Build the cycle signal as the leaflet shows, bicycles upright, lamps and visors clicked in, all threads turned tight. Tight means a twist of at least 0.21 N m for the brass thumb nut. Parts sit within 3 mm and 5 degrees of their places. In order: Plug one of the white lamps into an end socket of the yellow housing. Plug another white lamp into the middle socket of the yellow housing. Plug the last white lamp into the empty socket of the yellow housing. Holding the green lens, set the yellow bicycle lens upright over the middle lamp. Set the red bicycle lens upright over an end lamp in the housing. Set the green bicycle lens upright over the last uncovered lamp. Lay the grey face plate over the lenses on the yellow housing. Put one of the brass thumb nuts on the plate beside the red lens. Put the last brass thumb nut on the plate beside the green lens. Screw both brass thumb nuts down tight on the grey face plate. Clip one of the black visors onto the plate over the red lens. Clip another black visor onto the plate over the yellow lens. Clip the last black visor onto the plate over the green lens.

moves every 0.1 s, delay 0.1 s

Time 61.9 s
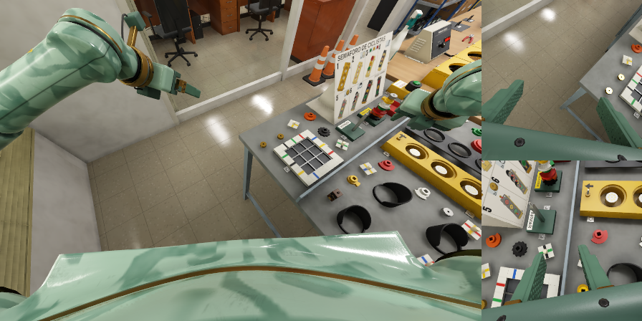C558 R619583335534581548581501441044e638537249 L459569347527573563592500461098e385550277

R452476518503487499500e492505530
R454477517503488498500e490500532
R457478515503489498500e489501530
R465482512502491498500
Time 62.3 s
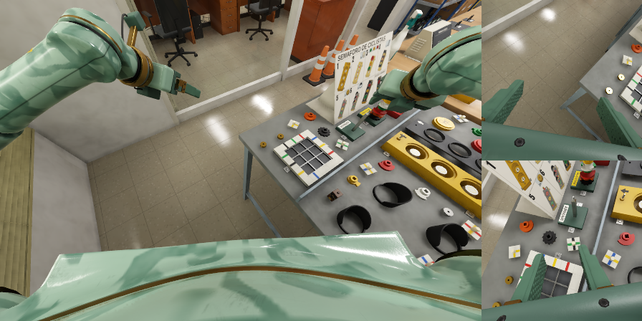C558 R599573342527578556590500456044e634538262 L459568347527573563592500461098e385550277

R476488508502494499500
R488493504501497500500
hold
hold
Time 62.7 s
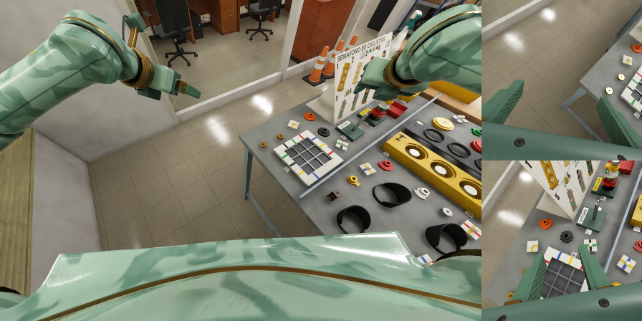C558 R590569345524577560593500463044e631540267 L459569348527573563592500461098e385550277

hold
R500500500
hold
B501501499
B503503497
B505506495
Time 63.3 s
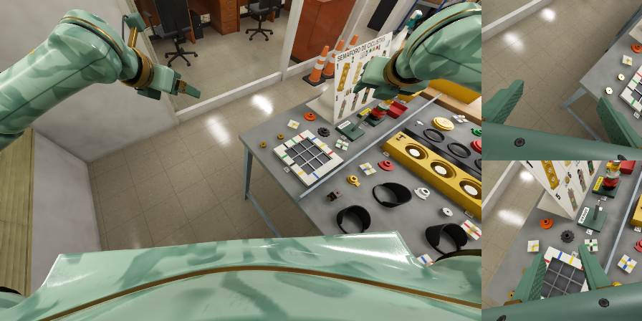C558 R590569346524577560593500463044e631540267 L459569348527573563592500461098e385550277

B507509493
B509512490
B511515488
B512517486
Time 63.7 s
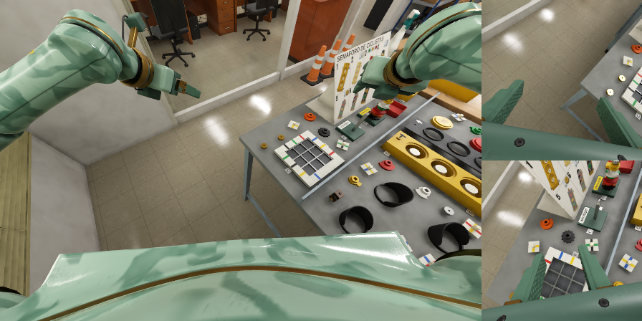C558 R590569346524577560593500463044e631540267 L459569348527573563592500461098e384550278

B514519485
B516521483
B518524480
B520526478
